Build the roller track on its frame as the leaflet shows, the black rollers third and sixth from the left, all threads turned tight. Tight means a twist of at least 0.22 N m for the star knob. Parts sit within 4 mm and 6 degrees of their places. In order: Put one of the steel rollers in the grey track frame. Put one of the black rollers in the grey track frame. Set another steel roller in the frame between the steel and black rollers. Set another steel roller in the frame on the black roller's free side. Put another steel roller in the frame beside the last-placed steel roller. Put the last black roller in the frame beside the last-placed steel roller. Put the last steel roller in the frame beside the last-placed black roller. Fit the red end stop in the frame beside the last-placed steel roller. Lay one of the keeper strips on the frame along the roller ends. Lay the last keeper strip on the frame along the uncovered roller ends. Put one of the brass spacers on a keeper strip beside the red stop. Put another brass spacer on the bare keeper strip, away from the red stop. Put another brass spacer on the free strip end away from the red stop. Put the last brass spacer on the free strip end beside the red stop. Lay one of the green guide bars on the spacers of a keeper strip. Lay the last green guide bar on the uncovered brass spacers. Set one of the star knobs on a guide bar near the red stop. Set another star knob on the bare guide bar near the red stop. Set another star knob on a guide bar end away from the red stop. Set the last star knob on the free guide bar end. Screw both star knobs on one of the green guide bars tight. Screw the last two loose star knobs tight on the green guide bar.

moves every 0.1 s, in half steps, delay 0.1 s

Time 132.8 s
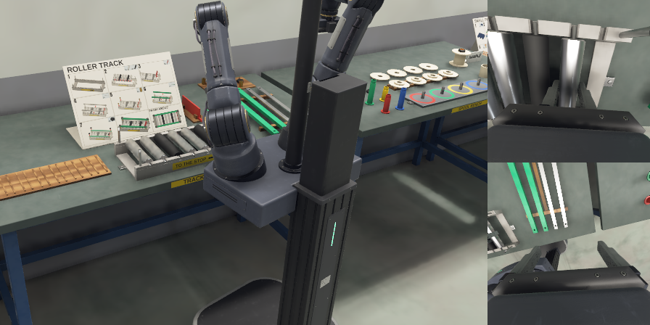C530 R583669760500600500592500539110e600597684 L493739713500600500585500553035e483617668

R426534516500484500460 L500470498
R413538520500482500460 L498442496
R409540519500480500460 L491420482500498500500
R407540517500482500460 L481410465500494500500
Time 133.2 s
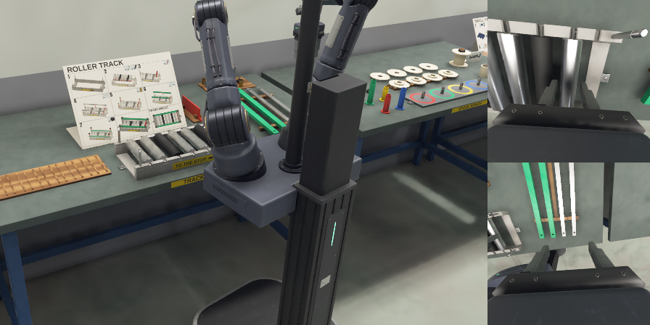C530 R568676764500600500587500549069e598598692 L492731713500600500585500553043e482614664

R404540515500484500465 L470412447500492500500
R404538513502484502500 L462422435500490500500
R406536511502486502500 L456432427500488500500
R402534507502490500500 L452434421498488500500
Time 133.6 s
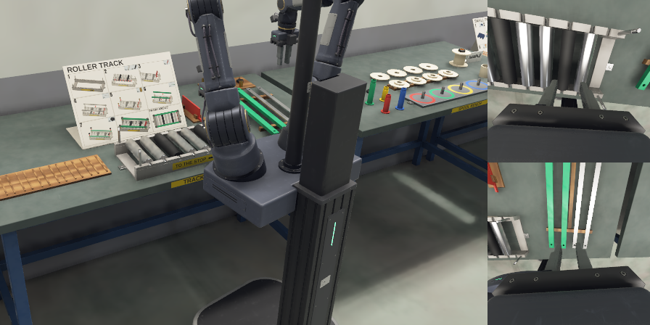C530 R544687768500600500580500561026e588600709 L484711699500600501580499559043e478601639

R402534503 L450440421498488500500
R404536501 L450444421498488500500
R406538503500502502500 L450444421498490500500
R406540505 L446444418500490500500
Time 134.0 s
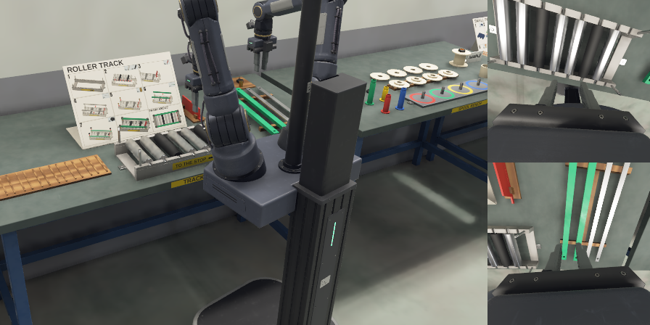C530 R525694769501600500579500562026e579603718 L475699684500600501576500565043e476597622

R408544507500502502500 L446448418500490500500
R410544507502504500500 L444450420498490500500
R410546509502504500500 L442450420498492500500
R410548509500504502500 L440452418498492502500
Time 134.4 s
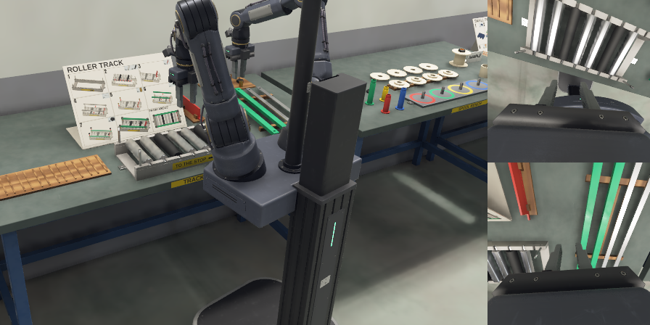C530 R505704771501600500580500560026e564610729 L463688667501600501571499571043e476597599

R412548511500506502500 L440454418498492502500
R412546511 L440458418498492500500
R414546512502504500500 L440462418498492500500
R412548511502506500500 L438462416498490502500
